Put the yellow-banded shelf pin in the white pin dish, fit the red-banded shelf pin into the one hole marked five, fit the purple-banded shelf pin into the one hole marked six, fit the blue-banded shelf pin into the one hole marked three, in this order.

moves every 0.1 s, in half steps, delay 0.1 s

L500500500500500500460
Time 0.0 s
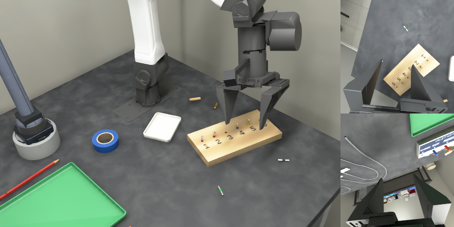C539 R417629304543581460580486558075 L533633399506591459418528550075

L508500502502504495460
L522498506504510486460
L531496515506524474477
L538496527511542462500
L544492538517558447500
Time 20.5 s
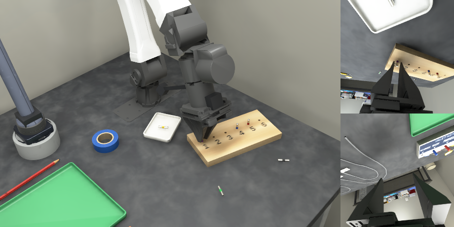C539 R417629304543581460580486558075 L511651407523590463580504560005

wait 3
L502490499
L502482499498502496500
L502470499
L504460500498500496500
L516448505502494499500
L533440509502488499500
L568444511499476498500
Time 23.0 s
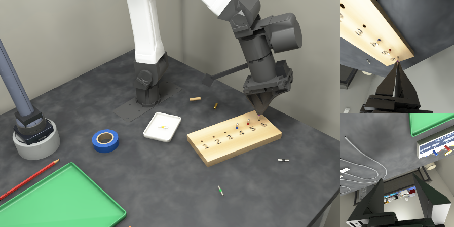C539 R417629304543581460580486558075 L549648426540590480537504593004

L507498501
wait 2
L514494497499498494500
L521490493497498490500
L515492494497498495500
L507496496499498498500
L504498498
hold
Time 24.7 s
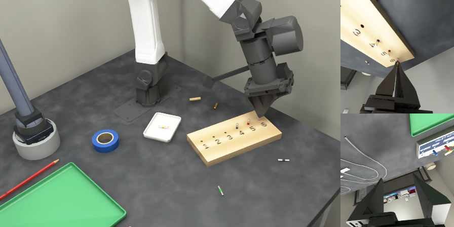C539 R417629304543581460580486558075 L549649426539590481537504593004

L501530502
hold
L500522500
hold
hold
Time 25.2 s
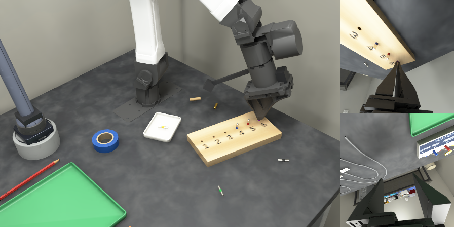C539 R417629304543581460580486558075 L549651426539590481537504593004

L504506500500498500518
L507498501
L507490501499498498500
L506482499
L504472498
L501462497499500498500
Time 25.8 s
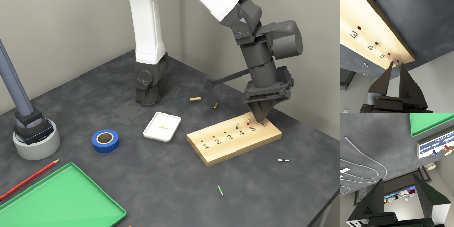C539 R417629304543581460580486558075 L549651426539590481536504593022

L490450490501504497500
L472444481500510496500
L441456476503518496500
L412476469503526501500
L411492467502528499500
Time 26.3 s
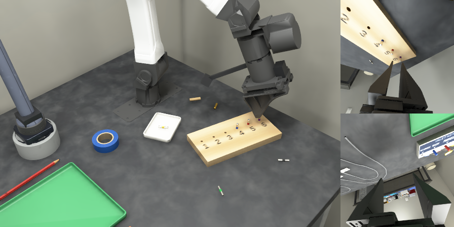C539 R417629304543581460580486558075 L546644422540589478542504591022

L417512473502526499500
L432528485504520503500
L457528492
L477520496
hold
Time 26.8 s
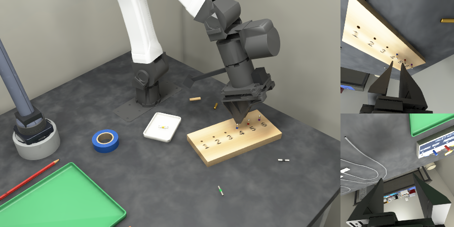C539 R417629304543581460580486558075 L534647419535590474553504585022

L500500496
L503492496498500496500
L503490496
L503490496
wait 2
L502504495497502499500
L501518490496502502500
L500524491
L501528493
L497532495
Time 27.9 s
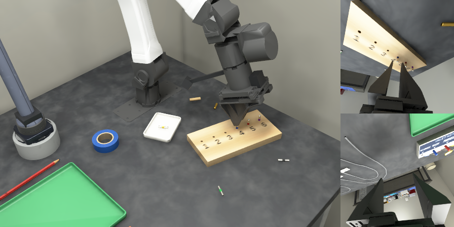C539 R417629304543581460580486558075 L534648418535590473553504585022

L496528497
L499516498
L503504496499500498500
L504500498
hold
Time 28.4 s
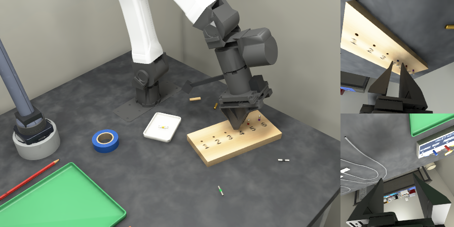C539 R417629304543581460580486558075 L534650418535590473553505585022

hold
L502500499500500500478
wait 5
L502490499499500498500
L502480499
L502470499
L501462497
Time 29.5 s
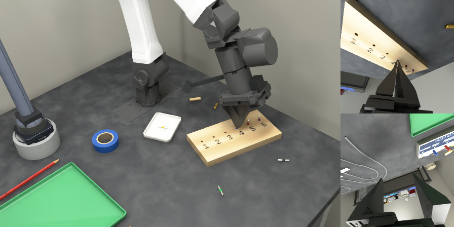C539 R417629304543581460580486558075 L534650418535590473553504585003

L499446494498502496500
L490436490498506496500
L467448486499514498500
L445466483500520500500
L444490481502520499500
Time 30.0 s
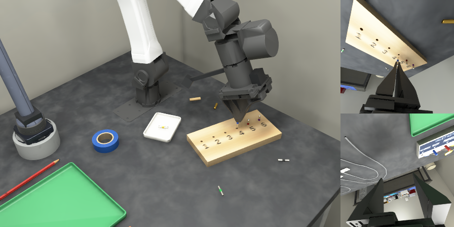C539 R417629304543581460580486558075 L534644417536589472555504583003

L455512481501518497500
L470532491
L482546501505506502500
L494538501
hold
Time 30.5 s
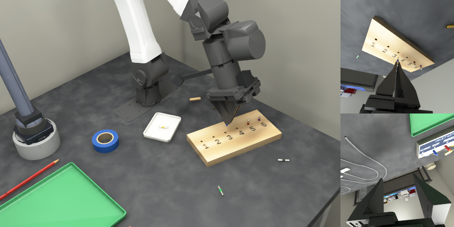C539 R417629304543581460580486558075 L526646415532590470562504578003

L506508494500500496500
L504500495498500496500
L504498498
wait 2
L500510500503500501500
L497518499505500504500
L496522502506500506500
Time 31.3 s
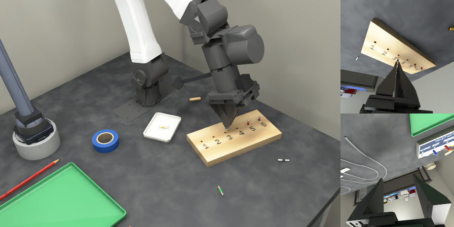C539 R417629304543581460580486558075 L527647414533589469562504578003

L496526502507500508500
L498528501505500504500
L500528500
L500528500500500500500
L500526500
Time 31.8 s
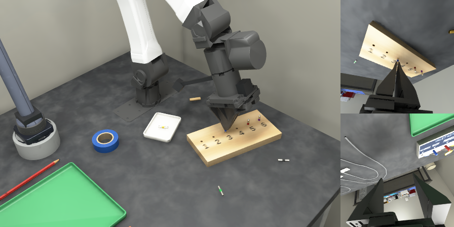C539 R417629304543581460580486558075 L526650414531591471562504578003

L502522499
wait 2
L502508499500500500527
L502500499499500498500
L504492498
L504486498
L504476498
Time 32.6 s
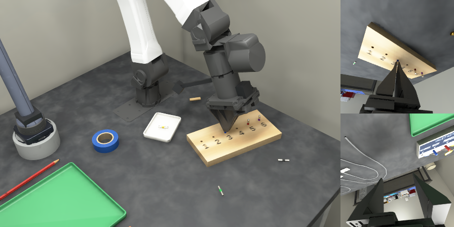C539 R417629304543581460580486558075 L527650414531590471562504578025

L502462499
L499434498
L499406498498500496500
L494390501
L482390510
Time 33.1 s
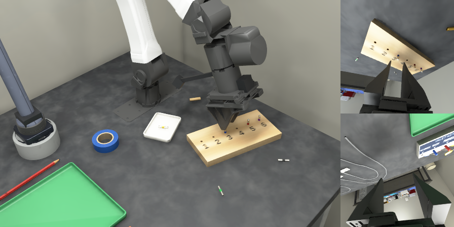C539 R417629304543581460580486558075 L528642414532590470562504578030

L463416525504500503500
L449448540507500508500
L443476545
L446494543510498510500
hold
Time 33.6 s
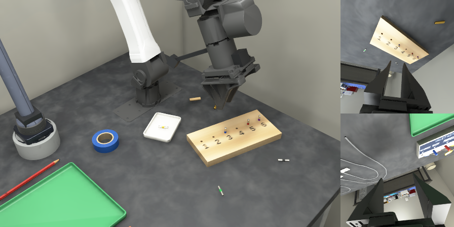C539 R417629304543581460580486558075 L524632416533589469563504578030

L471506523
hold
hold
hold
hold
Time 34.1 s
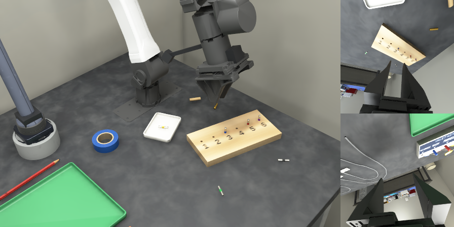C539 R417629304543581460580486558075 L521632418531590471562504578030

hold
hold
hold
hold
hold
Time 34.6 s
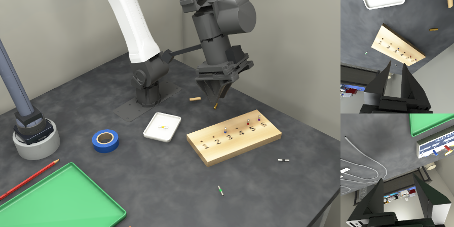C539 R417629304543581460580486558075 L521632418531590471562504578030

hold
hold
hold
hold
hold
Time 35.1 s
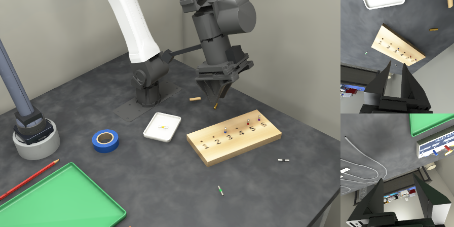C539 R417629304543581460580486558075 L521632418531590471562504578030

done
